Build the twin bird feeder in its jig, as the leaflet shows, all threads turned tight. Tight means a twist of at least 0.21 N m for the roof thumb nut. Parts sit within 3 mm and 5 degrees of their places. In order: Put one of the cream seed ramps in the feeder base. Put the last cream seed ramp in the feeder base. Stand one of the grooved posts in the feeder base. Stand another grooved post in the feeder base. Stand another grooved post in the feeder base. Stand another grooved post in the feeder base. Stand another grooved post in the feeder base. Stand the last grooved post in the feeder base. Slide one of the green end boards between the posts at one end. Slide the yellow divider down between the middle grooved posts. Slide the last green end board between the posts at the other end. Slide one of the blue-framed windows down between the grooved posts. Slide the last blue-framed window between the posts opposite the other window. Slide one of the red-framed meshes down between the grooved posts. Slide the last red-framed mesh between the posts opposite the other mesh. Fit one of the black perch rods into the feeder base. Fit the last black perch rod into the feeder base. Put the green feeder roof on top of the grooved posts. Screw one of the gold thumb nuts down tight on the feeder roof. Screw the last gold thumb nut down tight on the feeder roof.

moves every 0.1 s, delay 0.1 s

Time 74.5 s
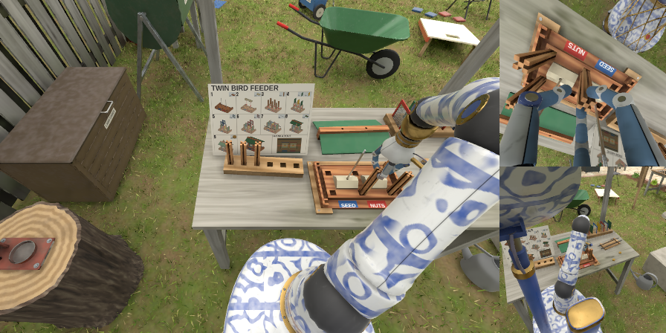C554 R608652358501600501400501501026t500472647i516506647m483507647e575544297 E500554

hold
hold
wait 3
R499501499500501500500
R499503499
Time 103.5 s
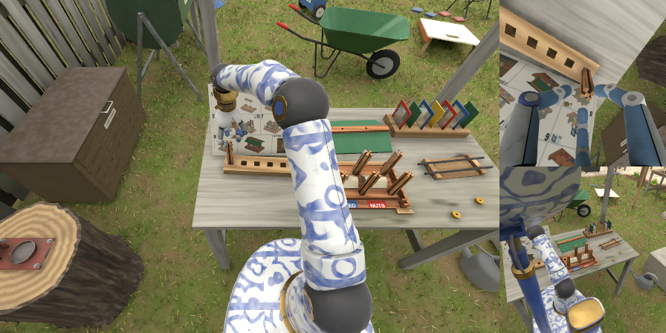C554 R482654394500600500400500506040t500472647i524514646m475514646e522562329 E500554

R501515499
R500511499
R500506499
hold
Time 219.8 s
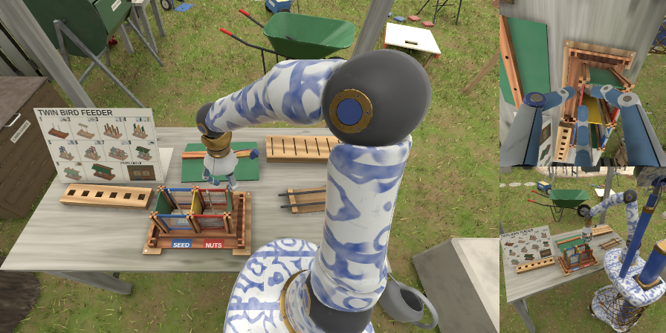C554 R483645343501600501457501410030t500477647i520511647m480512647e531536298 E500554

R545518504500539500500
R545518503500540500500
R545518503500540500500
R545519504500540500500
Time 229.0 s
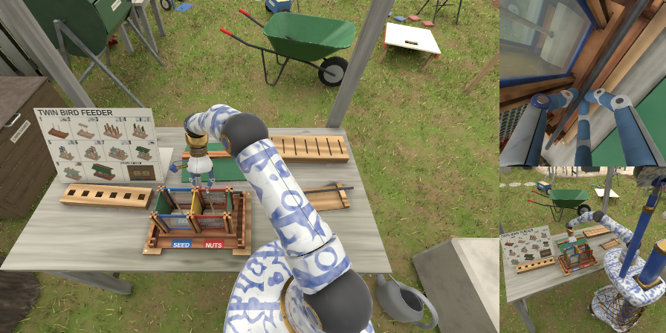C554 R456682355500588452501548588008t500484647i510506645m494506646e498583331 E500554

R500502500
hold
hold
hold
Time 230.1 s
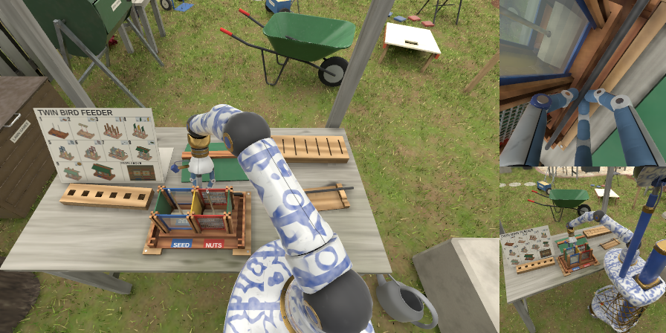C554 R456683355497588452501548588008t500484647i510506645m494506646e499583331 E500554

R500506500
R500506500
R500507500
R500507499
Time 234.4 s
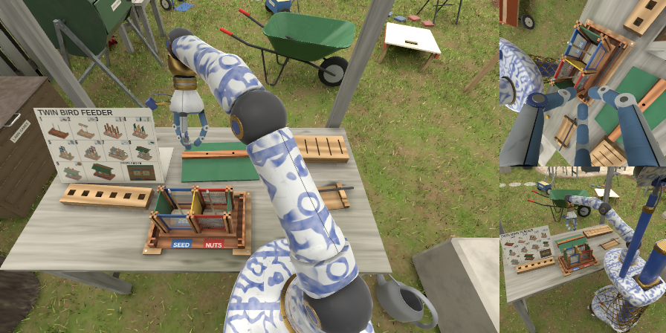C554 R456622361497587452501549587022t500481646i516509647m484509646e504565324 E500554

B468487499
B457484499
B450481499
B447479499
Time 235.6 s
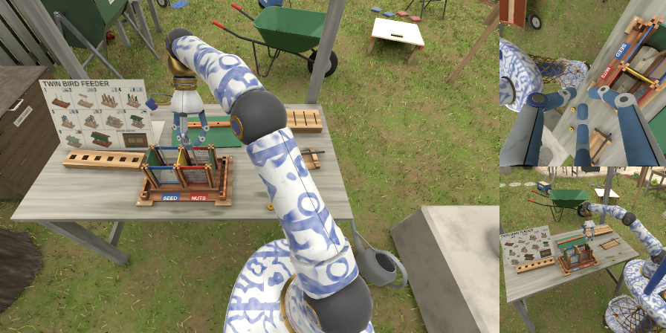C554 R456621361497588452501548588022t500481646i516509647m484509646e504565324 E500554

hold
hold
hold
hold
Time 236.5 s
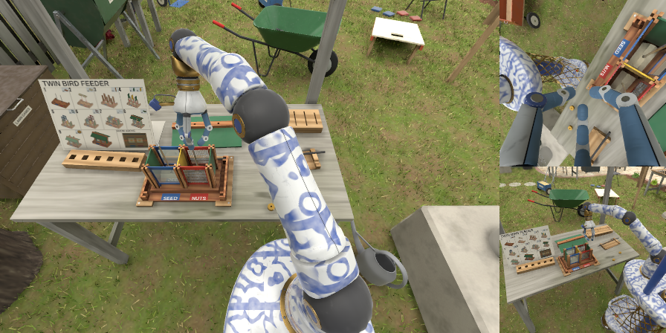C554 R459623362497588453501547588028t500478646i519511647m481511646e505564324 E500554

R543526521507498501500
R548530524508498501500
R550532525508498500500
R550532525509498499500
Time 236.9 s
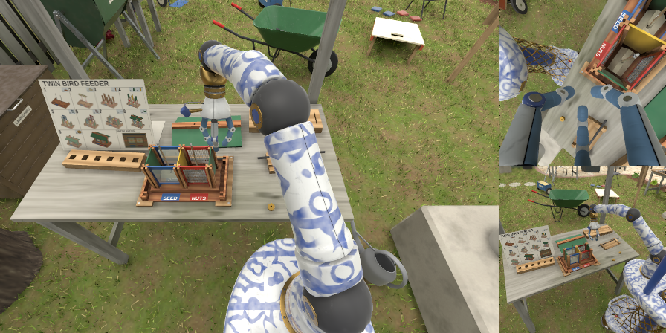C554 R477635372497592462498538592030t500477646i520511647m480511646e514560324 E500554

R550532525509498499500
R551531525509497500500
R550532525509497500500
R550532525509498499500
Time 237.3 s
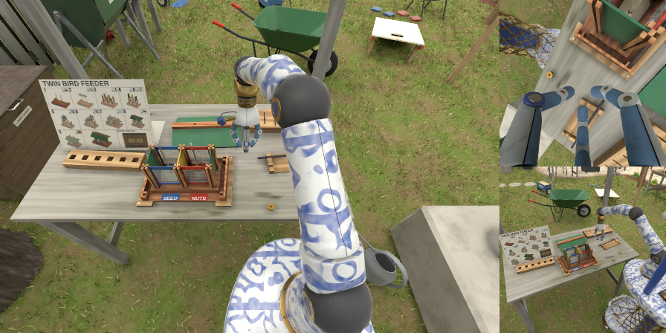C554 R499650383498596473495526596030t500477646i520511647m480511646e523560327 E500554

R550532525509498499500
R550532525509498500500
R550532525509498500500
R549531525509497499500
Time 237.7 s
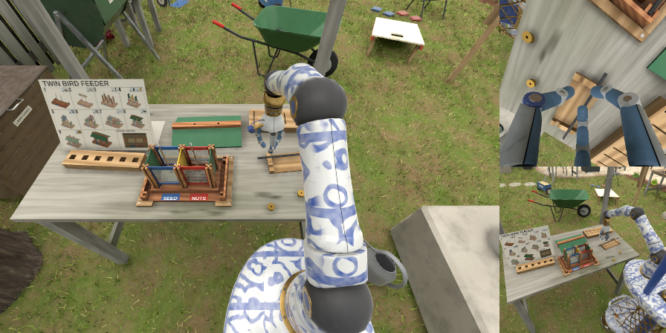C554 R521664395499599486492514599030t500477646i520511647m480511646e532565332 E500554

R543528523508498499500
R537524519507499499500
R526517513505499499500
R515509508504499500500
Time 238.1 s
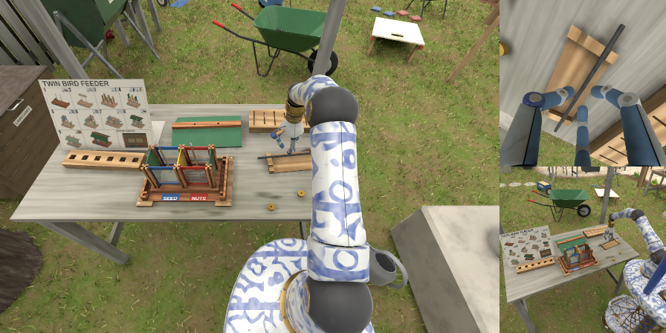C554 R541677405500600497489503599030t500477646i520511647m480511646e541573337 E500554

R506504504
hold
hold
R500499500
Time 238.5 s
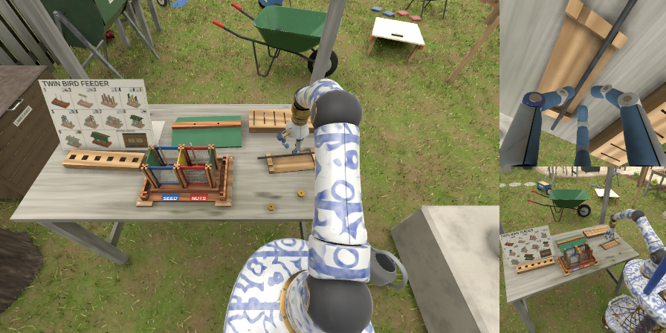C554 R545680408500600500488500599030t500477646i520511647m480511646e543575338 E500554

hold
hold
hold
R500505499
R500510499
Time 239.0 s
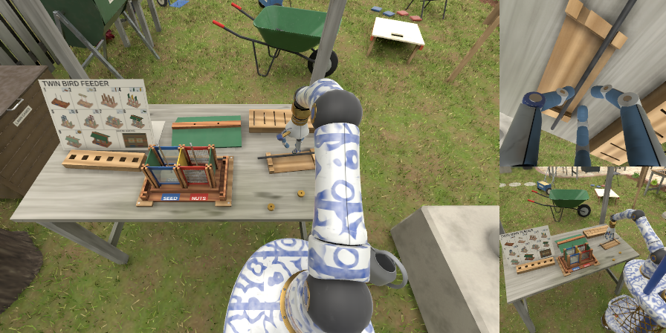C554 R545680408500600500488500599030t500477646i520511647m480511646e543575338 E500554

R500516500
R500520500
R500517500
R500512499
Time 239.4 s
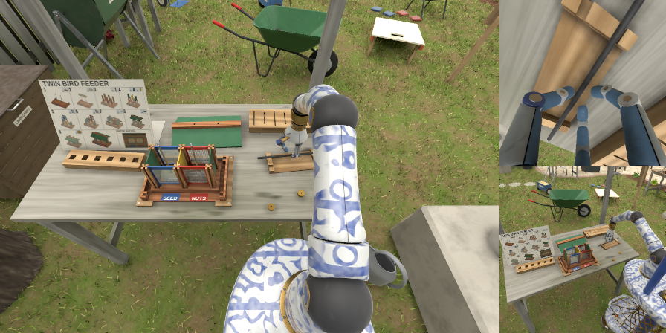C554 R545688407500600500488500599030t500477646i520511647m480511646e543578340 E500554

R500506500
hold
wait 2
Rt500505500i495498500m504498500
hold
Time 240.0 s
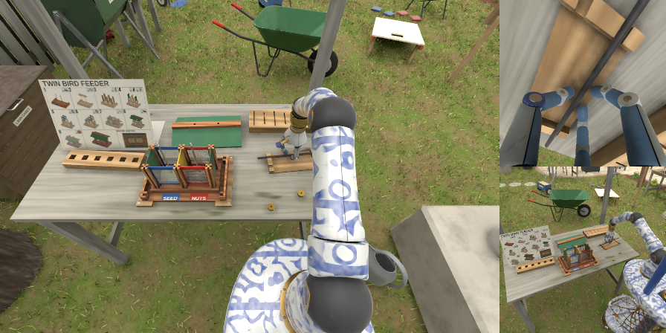C554 R545690407500600500488500599030t500477646i520511647m480511646e543580341 E500554

Ri495497500
Rt500505500i495497500m504498500
Ri495497500m504498500
Rt500505500i495497500m504498500
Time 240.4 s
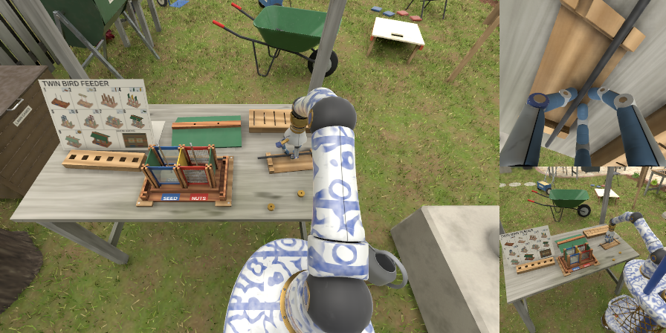C554 R545690407500600500488500599020t500482646i515509647m484509646e543580341 E500554

Rt500499500i497498500m504498500
Rt500499500i500499499m504497500
Rm504497500
Rm505497500
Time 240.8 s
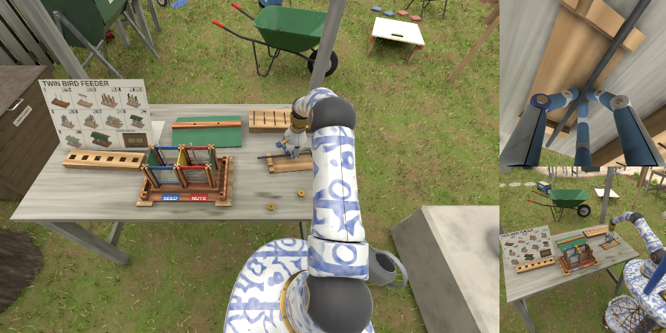C554 R545690407500600500488500599014t500483647i511507647m488507647e543580341 E500554

Rm505497500
Rm505496499
Rt500503499i499499499m502498498
Rt500507497i494497497m505496496
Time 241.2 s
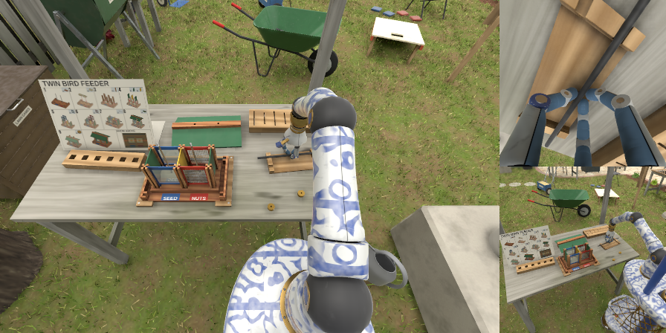C554 R545690407500600500488500599012t500482647i512507646m492506648e543580341 E500554

Rm505496496
Ri495497498m505495497
Rm505495497
hold
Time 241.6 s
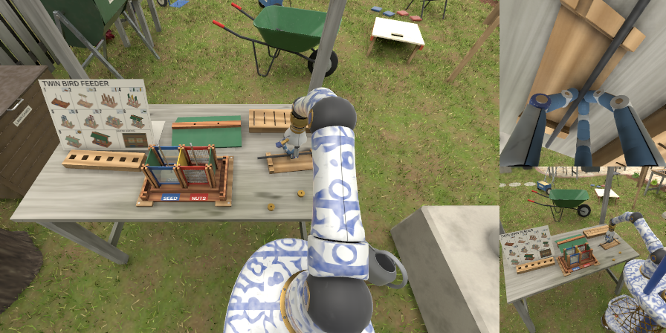C554 R545690407500600500488500599008t500484647i508506645m493506646e543580341 E500554

hold
R500493500
R500485500
R500473499
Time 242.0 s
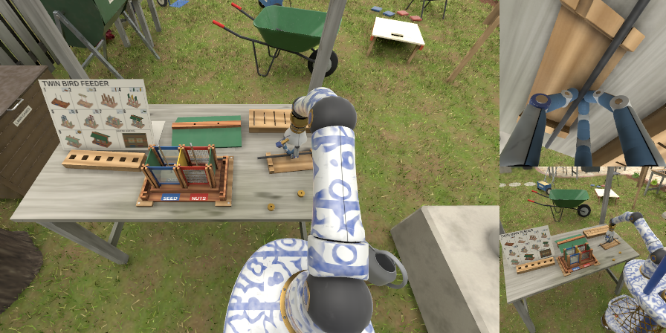C554 R545689407500600500488500599007t500484647i508506645m494506646e543580340 E500554

R500460500
R500448500
R499441499
R496439497
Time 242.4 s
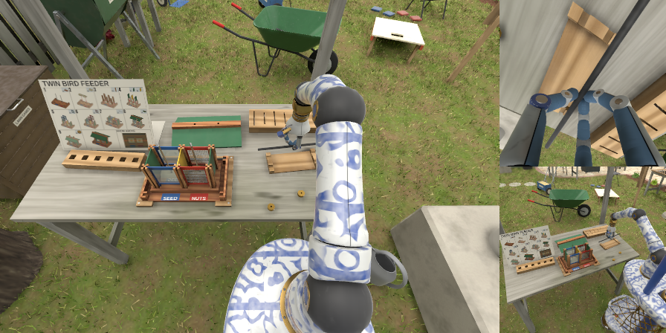C554 R545672407500600501488499599007t500484647i508506645m494506646e543570336 E500554

R490440495501501500500
R479445490502501500500
R468453484503501500500
R457465479505501500500
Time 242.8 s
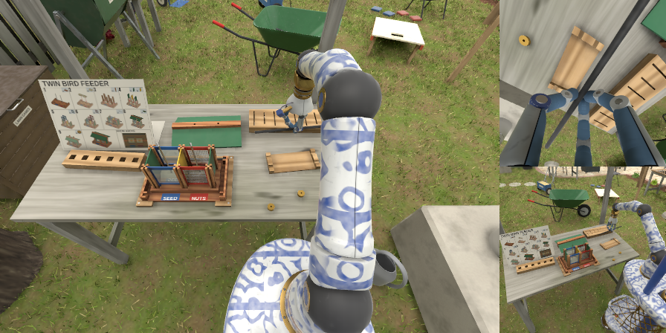C554 R540646405500600503489497599007t500484647i508506645m494506646e540556326 E500554

R450476475506501500500
R446485473507502500500
R445489473507502501500
R445490473507501501500
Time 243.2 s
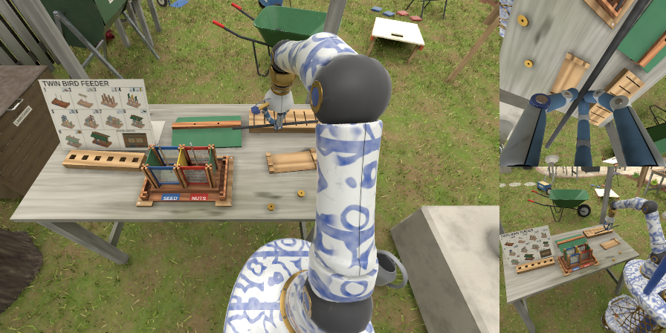C554 R519634395500599513491487599007t500484647i508506645m494506646e531543312 E500554

R445491472507501501500
R444491472507501501500
R444490473507502501500
R445490473507502501500
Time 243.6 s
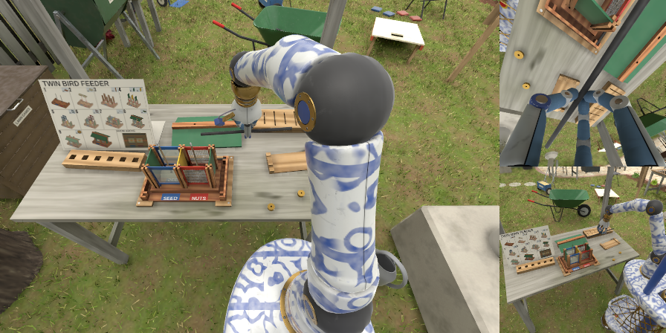C554 R494630382500597524493476597007t500484647i508506645m494506646e524537299 E500554

R445491472507501501500
R444491473507501501500
R445492473507501501500
R445496472507501502500
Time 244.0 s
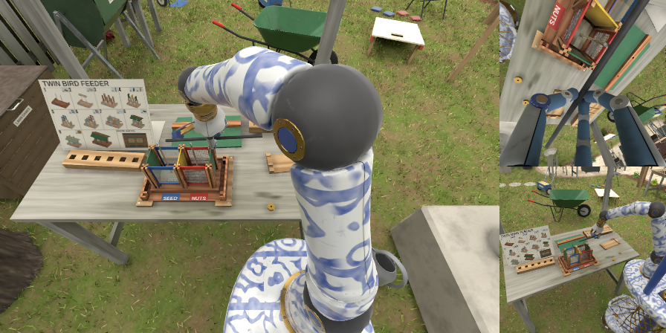C554 R469626371500594535495465594007t500484647i508506645m494506646e516535290 E500554

R445503472507501502500
R450518476506501501500
R458534480505501501500
R472548486504501501500
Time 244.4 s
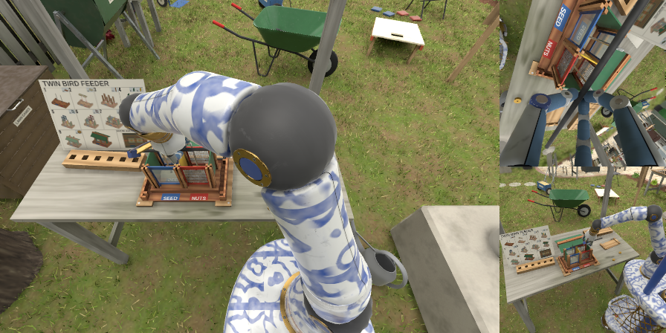C554 R446628359499589545497455589007t500484647i508506645m494506646e505538287 E500554

R485557492
R494561497501500501500
R500561500
R502557500
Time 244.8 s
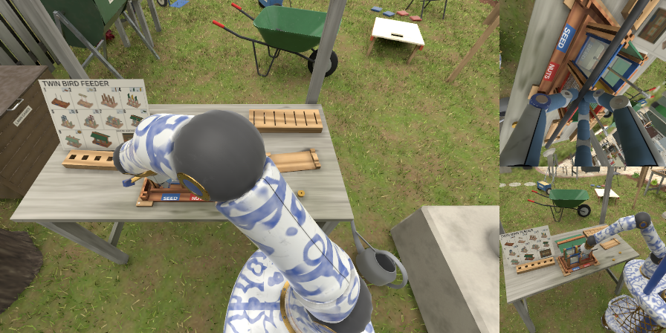C554 R437652355499588548499452588007t500484647i508506645m494506646e491547289 E500554

R502550500
R502537501
R502525501
R501517500
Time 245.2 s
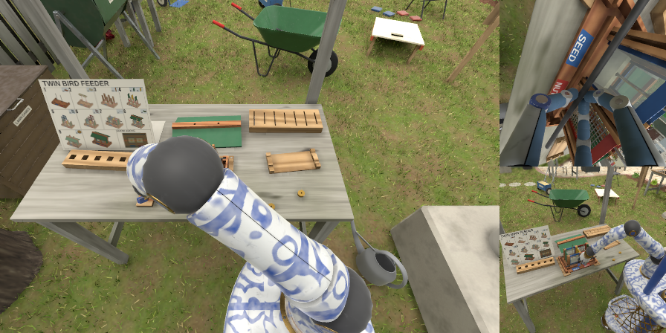C554 R437674355499588548499452588007t500484647i508506645m494506646e479558290 E500554

R501511500
R501506500
hold
hold
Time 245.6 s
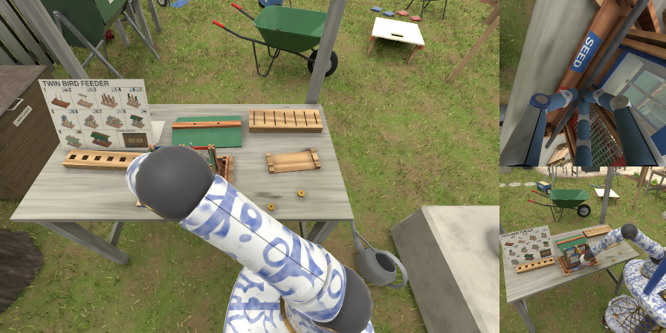C554 R437680355498588548499452588007t500484647i508506645m494506646e476561290 E500554

hold
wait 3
R500502500
R500506500
R501507499
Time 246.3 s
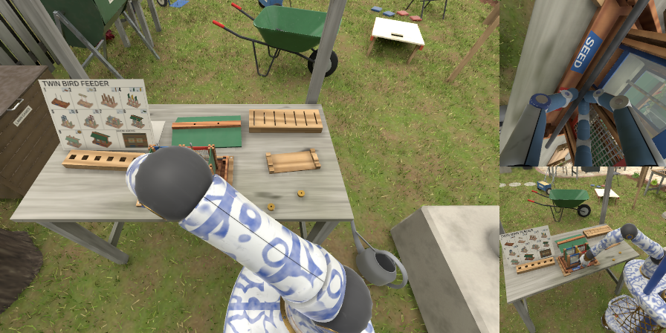C554 R437680355498588548499452588007t500484647i508506645m494506646e476561290 E500554

R501507499
R500507499
R499507500
R500508500
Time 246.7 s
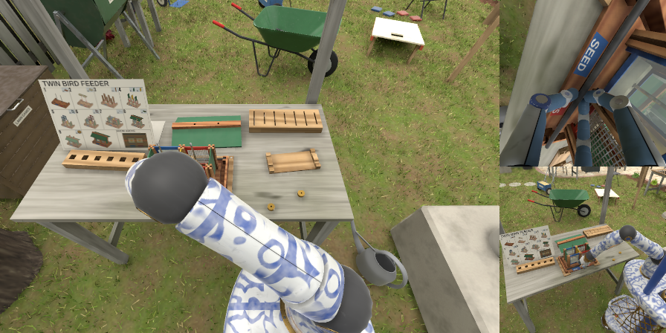C554 R437684354498588548499452588007t500484647i508506645m494506646e474564290 E500554

R501509500
hold
R500502499
hold
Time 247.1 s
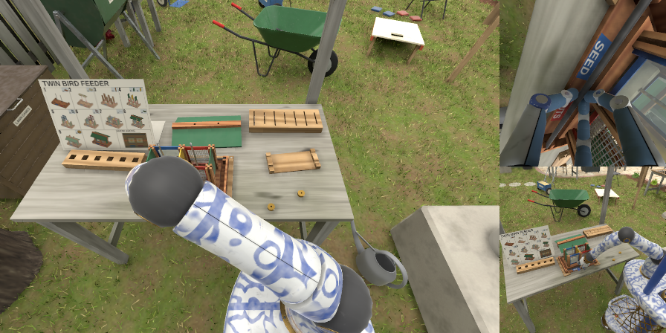C554 R437687355498588548499452588007t500484647i508506645m494506646e472566290 E500554

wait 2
Rt500503499i499498499m502497498
Rt500499500i500499500m500499500
Ri501500500m499500500
Rt500498500i502501500m498501500
Rt500498500i503501500
Rt500497500i503501500m497501500
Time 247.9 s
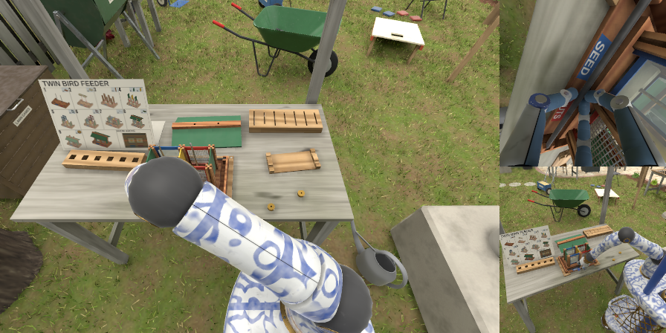C554 R437687354498588548499452588010t500482647i509507645m493507646e472566289 E500554

Rt500498500i504502500m496501500
Rt500500499m496501500
Rt500501500i501501500m498501500
hold
